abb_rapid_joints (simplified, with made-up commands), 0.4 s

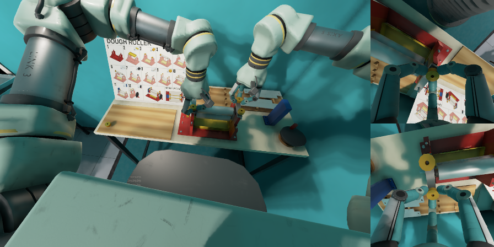R joints 102 32 -94 100 -115 110 156, 499 -142 152, 0 0 -100, 57 82 0, 21, tips 0 -18 146, 16 10 146, -16 9 147. L joints 112 19 -106 111 -100 90 -145, 424 39 139, 0 0 -100, -91 43 0, 21, tips 0 19 132, 15 -9 132, -16 -8 132. Torso joints 310. Base. Camera 97 12 514, 56 10 -83, 18 -98 0
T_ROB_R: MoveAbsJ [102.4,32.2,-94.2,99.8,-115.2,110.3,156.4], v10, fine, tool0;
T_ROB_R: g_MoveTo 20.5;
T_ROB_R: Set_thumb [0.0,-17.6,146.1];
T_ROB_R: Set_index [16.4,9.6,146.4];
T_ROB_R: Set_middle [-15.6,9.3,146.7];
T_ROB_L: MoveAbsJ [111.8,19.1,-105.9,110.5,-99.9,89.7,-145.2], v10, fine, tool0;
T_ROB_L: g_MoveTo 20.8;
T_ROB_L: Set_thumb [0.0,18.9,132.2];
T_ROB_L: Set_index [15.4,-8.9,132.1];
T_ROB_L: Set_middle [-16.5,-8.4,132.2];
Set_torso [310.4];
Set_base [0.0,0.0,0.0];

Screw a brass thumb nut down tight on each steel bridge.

T_ROB_R: MoveAbsJ [104.3,31.9,-97.0,99.6,-112.5,107.5,130.0], v30, fine, tool0;
T_ROB_R: g_MoveTo 26.5;
T_ROB_R: Set_thumb [0.0,-20.2,146.1];
T_ROB_R: Set_index [19.3,11.0,146.5];
T_ROB_R: Set_middle [-17.6,10.2,146.7];
T_ROB_L: MoveAbsJ [110.8,19.3,-104.5,110.4,-101.3,91.4,-118.2], v20, fine, tool0;
T_ROB_L: g_MoveTo 27.4;
T_ROB_L: Set_thumb [0.0,21.4,132.1];
T_ROB_L: Set_index [17.9,-10.4,132.0];
T_ROB_L: Set_middle [-18.0,-9.8,132.2];
Set_base [0.1,0.0,0.0];
